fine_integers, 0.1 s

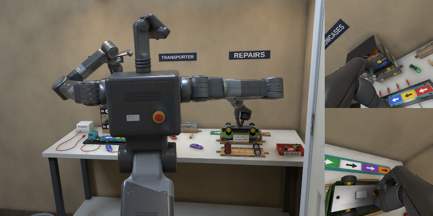R 450 -482 103, 0 1 -100, 75 -66 -1, 5, tips 15 33 124, 16 60 125, 7 45 63, -10 42 56, -22 42 51. L 475 194 366, 0 0 -100, -100 0 0, 96, tips 15 12 123, 21 -106 124, 4 -106 125, -13 -107 122, -28 -104 102. Base. Camera -1241 -144 669, 96 6 -26, 5 -100 -5
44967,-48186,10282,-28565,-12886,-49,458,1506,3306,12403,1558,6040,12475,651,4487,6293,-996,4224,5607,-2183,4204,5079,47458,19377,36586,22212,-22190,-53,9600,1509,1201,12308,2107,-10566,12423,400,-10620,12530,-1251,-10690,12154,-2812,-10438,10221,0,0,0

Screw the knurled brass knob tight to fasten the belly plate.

45080,-48230,10325,-30932,-5054,62,0,1651,4610,12014,1765,4878,12110,647,4493,6289,-1045,4164,5667,-2145,4206,5063,47470,19382,36550,22208,-22186,-53,9600,1509,1200,12309,2107,-10566,12423,400,-10620,12530,-1251,-10690,12154,-2812,-10438,10221,13,-7,2
